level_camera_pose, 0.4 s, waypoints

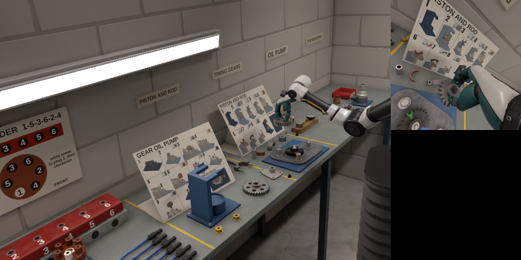R 390 694 1765, 0 100 0, -53 0 85, 29, tips 15 25 124, 25 69 126, 5 68 125, -11 43 56, -22 42 51. Base. Camera 1695, -3 38 93, 100 9 0
R598673691500600500447500585029t500500500i500500500m500500500r500500500l500500500 B500500500

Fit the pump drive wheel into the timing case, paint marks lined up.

R598673691500600500446500584015t503533487i497482495m500484493 B467533542
